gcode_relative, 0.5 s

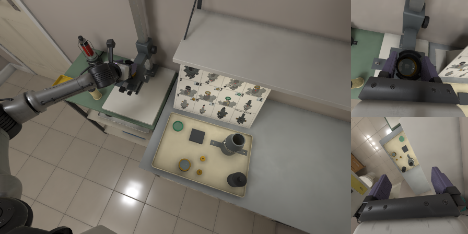R 554 18 711, 6 15 -99, 97 -23 2, 94. L 588 424 244, 82 6 -57, 7 -100 0, 54. Base. Head 24 66. Camera 214 24 818, 37 17 -91, 41 -91 0

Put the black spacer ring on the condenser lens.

T2 G91 G1 X0.2 Y-0.3 Z-13.7 A0.0 B0.0 C0.0 S68.3
